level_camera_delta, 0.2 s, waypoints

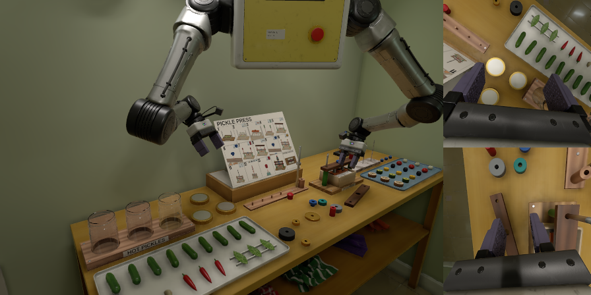R 550 441 1137, -37 87 -34, -67 0 74, 40. L -35 315 966, 52 79 -32, -50 -2 -86, 94. Base. Camera 594, 0 31 95, 100 0 0

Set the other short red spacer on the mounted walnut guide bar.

R474522458500497500500 L500500500 B500500500
